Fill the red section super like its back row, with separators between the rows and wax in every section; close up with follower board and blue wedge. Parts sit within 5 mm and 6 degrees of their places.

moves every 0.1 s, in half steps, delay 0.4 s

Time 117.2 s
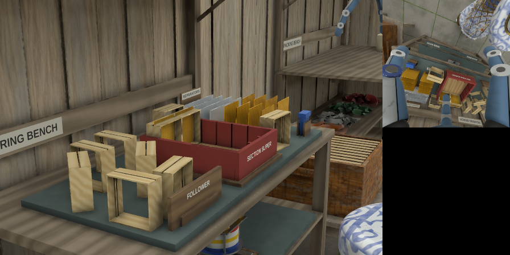C515 R619531599499600500434499425142t500418647i571541647m429541647e628495523

hold
R490510502500504500500t500506500i495497500m505497500
R474528503500508500500t500512500i490494500m510494500
R454548504500514500500t500511500i490494500m510494500
R438564505500520500500t500509499i491495499m509495499
R430572507500522500500t500506500i491495500m509495500
R430574507502524500500t500505500i490495500m510495500
R430574507502524500500t500506500i490494500m510494500
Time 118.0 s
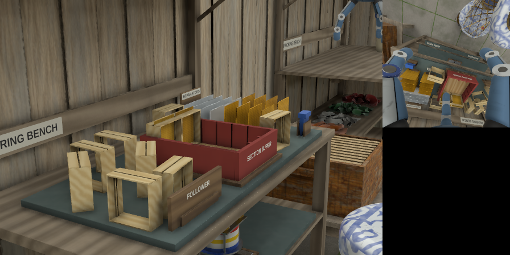C515 R615535600499600499431499428130t500427647i563536647m437536647e627495523

R430574507502522500500t500507500i490494500m510494500
R430574507500522502500t500508500i490494500m510494500
R430574507500524502500t500508500i490494500m510494500
R430576507500524502500t500508500i490494500m510494500
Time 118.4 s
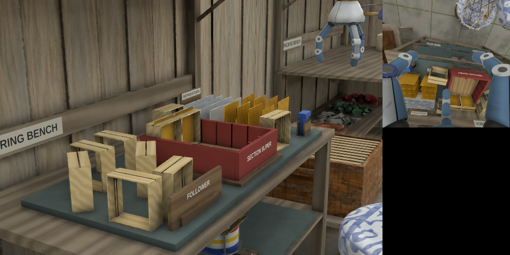C515 R601550601500600500420500440107t500436647i551530647m449530647e624495523

R430574507502522500500t500508500i490494500m510494500
R438566505502520500500t500508500i489494500m511494500
R448554506502516502500t500511500i489494500m511494500
R468534504500510502500t500512500i489494500m511494500
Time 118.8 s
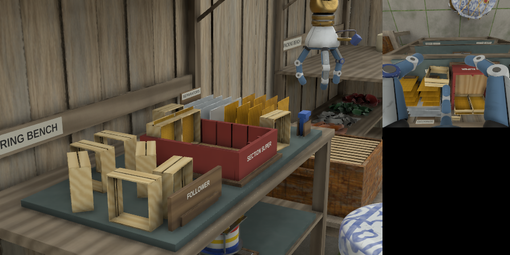C515 R588564602500600499412500453084t500444647i541524647m459524647e620497528

Rt500512500i489494500m511494500
Rt500512500i495497500m505497500
Rt500513500i495497500m505497500
Rt500513500i496498500m504498500
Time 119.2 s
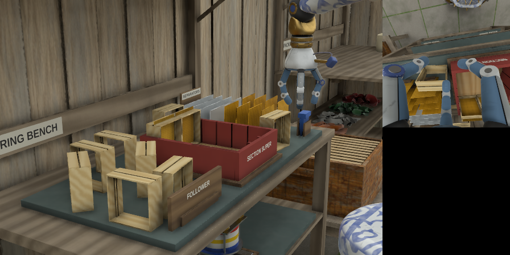C515 R574579603500600500406500467054t500458647i527516647m473516647e615501534

R500500500t500503499i494496498m506496498
Rt500501500i498499500m502499500
Rt500502499i498499499m502499499 B501499500
Rt500512496i489493494m511493494 B505496502
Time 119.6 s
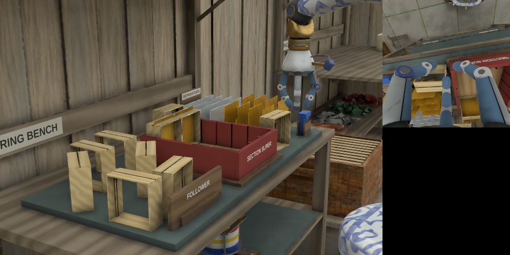C515 R573580603500600500405500468031t500474647i519511647m481511647e615501535

Rt500501500i501500500m499500500 B511491504
Rt500500501i501500500m499500500 B517485507
Ri506504503m494504503 B523480509
B528476511
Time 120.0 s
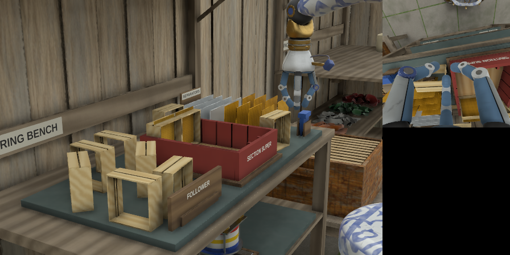C515 R573580603500600500405500468024t500477646i515509646m484509646e615501535

B534472512
B538468514
B541465515
B544463516
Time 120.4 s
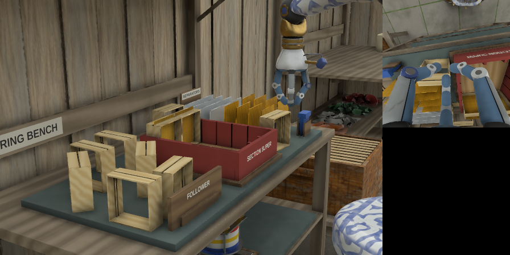C515 R569580612500600500406500466020t500481646i515508646m485508646e613501543

B546461517
B547460518
B547461518
B547461518
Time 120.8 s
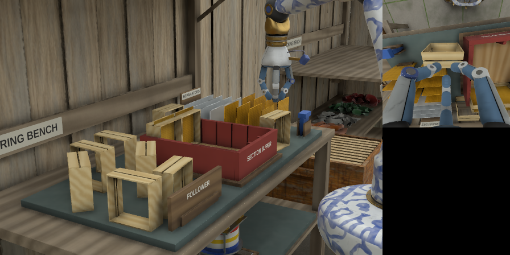C515 R561580631500600500407500462022t500481646i516509646m484509646e607501562

R498500500 B546462517
B543464515
B539467514
B535470513
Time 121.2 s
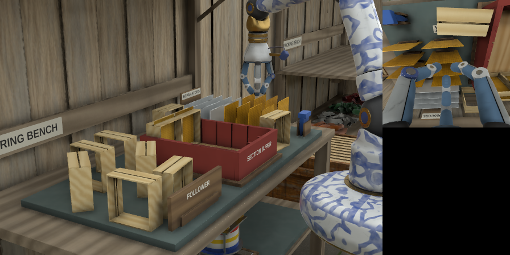C515 R549580652500600500410500457022t500481646i516509646m484509646e599501586

B531474512
B526478510
B520483508
B514488505
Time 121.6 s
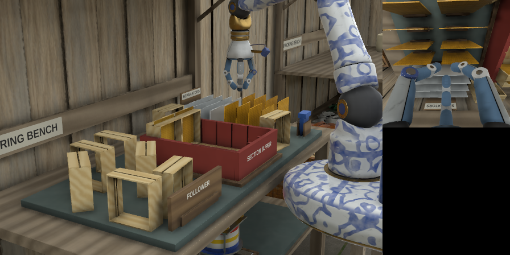C515 R538580671500600500412500453022t500481646i516509646m484509646e591501608

B508493503
hold
hold
hold
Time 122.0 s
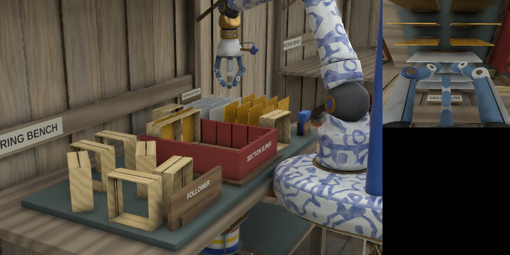C515 R531580681500600500413500451022t500481646i516509646m484509646e585501621

hold
R498520502
R496542503
R494554503
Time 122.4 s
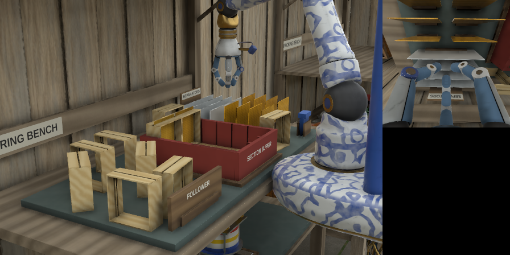C515 R530580682500600500413500451022t500481646i516509646m484509646e584501623

R494548503500502500500
R498530500
hold
hold
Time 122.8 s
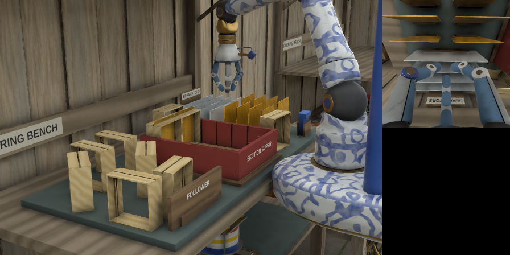C515 R530586683500600500413500451022t500481646i516509646m484509646e583502625

R500498500
R500500500
R502506500
R502514500
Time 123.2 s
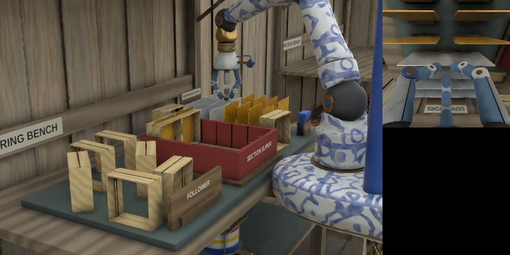C515 R529591683500600500413500452022t500481646i516509646m484509646e582503626

R502516500
R502518500
R502520500
R502520500t500502500i498499500m502499500
R500516500t500504500i496497500m504498500
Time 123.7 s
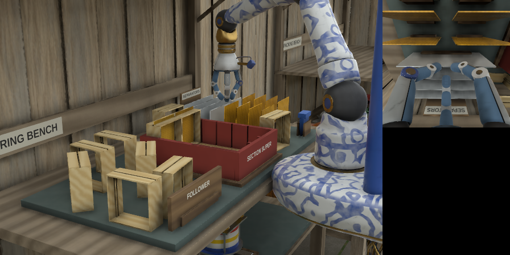C515 R530592683500600500413500452022t500481646i516509646m484509646e582504627

R500512500t500504500m504497500
Rt500504500i496497500m504497500
Rt500504500i496498500m504497500
Rt500504500i495498500m505498500
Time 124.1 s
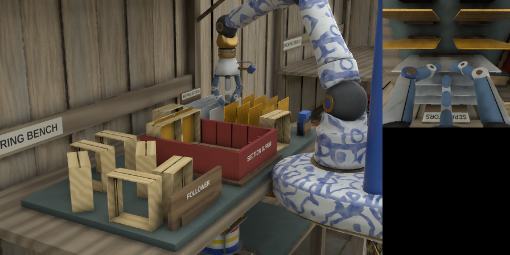C515 R530596683500600500413500452021t500481646i516509647m484509647e582504628

Rt500504500i495498500m505498500
Rt500504500i499500499m501500499
Rt500505500i500500499m500500499
Rt500505500
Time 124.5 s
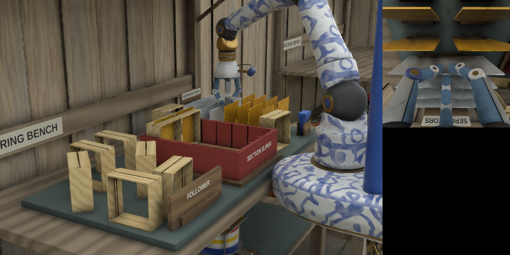C515 R530598683500600500413500452010t500486646i511506647m489506647e582505628

Rt500506500
Rt500508495i489494494m512492493
Rt500515490i479488486m523486484
Rt500520485i473485479m530482476
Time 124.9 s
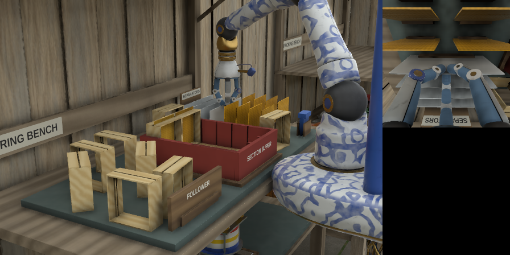C515 R530598683500600500413500452006t500490647i509505647m490506647e582505628

Ri475486479m528483477
R500496500t500520486m528483477
R500476498
R501452496500502502500
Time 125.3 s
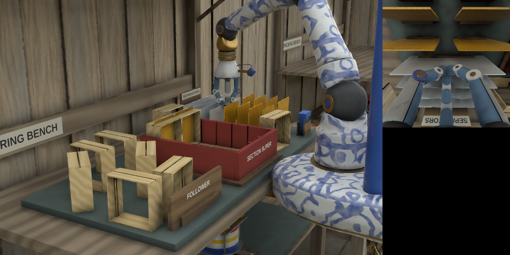C515 R530598683500600500412500452000t500494646i506503645m491506646e582505628

R509432484503502504500
R517418470505502507500
R521406458506502511500t500521486m528484478
R521404449506502513500
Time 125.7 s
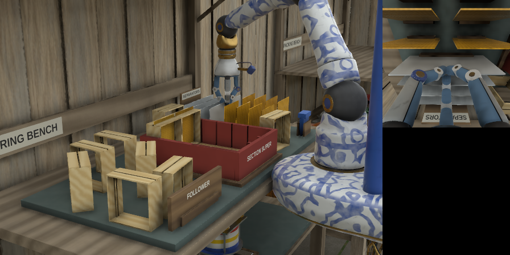C515 R530595683500600500412500452000t500494646i505503645m492505646e582504627

R507418438506500511500
R486436425503500507500
R462464414
R446488408498500498500
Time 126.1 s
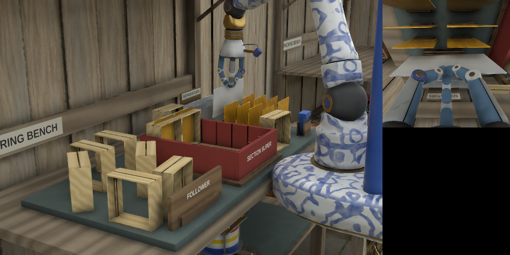C515 R533577676493600504412496453000t500494646i506503645m492506646e588497616

R438500406
R436500406497500496500
R435498404
R437498404496500499500
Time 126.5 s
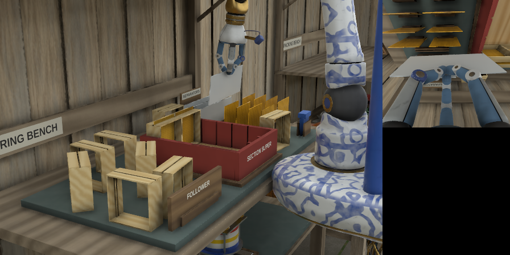C515 R529566660489599507412493453000t500494646i506503645m492506646e592492599

R437498404496500499500
R438500406
R436504406498500498500
R438510410495500497500
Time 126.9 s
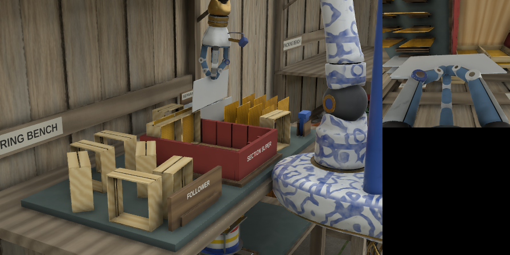C515 R517566643491599506412495453000t500494646i506503645m492506646e590491595

R451524436493500495500
R467536463491500494500
R483530487
R493514495496500499500
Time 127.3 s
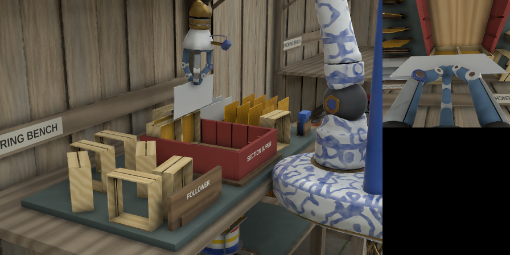C515 R503567620494600504411496454000t500494646i506503645m492506646e586492596

R500504498
Re501502508
hold
hold
